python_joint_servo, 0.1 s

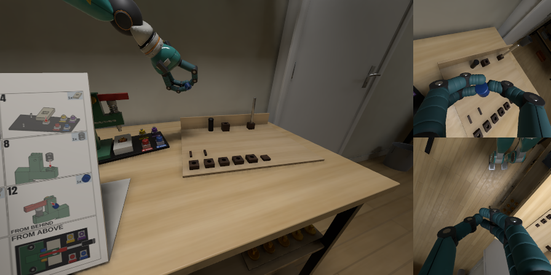R joints 98 91 -54 126 118 -101 -28, 331 -272 337, 0 1 -100, 0 100 1, 0, tips 0 -7 145, 12 3 146, -12 3 146. L joints 119 99 -125 109 -108 22 -17, 558 416 218, 71 -12 -69, 25 -88 41, 8, tips 0 16 131, 12 -3 129, -12 -15 131. Torso joints 468. Base. Head 37 26. Camera 181 55 269, 72 54 -44, 60 -80 0
right.servo_j([1.705, 1.594, -0.942, 2.192, 2.062, -1.770, -0.489])
right.gripper.move(0.000)
right.move_thumb(0.000, -0.007, 0.145)
right.move_index(0.012, 0.003, 0.146)
right.move_middle(-0.012, 0.003, 0.146)
left.servo_j([2.070, 1.728, -2.183, 1.901, -1.880, 0.377, -0.295])
left.gripper.move(0.008)
left.move_thumb(0.000, 0.016, 0.131)
left.move_index(0.012, -0.003, 0.129)
left.move_middle(-0.012, -0.015, 0.131)
torso.move(0.468)
base.move(0.000, 0.000, 0.000)
head.move(0.644, 0.454)

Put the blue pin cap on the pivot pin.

right.servo_j([1.707, 1.593, -0.941, 2.192, 2.063, -1.771, -0.487])
right.move_thumb(0.000, -0.006, 0.145)
right.move_index(0.012, 0.002, 0.146)
right.move_middle(-0.012, 0.002, 0.146)
left.servo_j([1.975, 1.808, -2.084, 1.844, -1.397, 0.373, -0.774])
left.gripper.move(0.000)
left.move_thumb(0.000, 0.013, 0.129)
left.move_middle(-0.012, -0.007, 0.127)
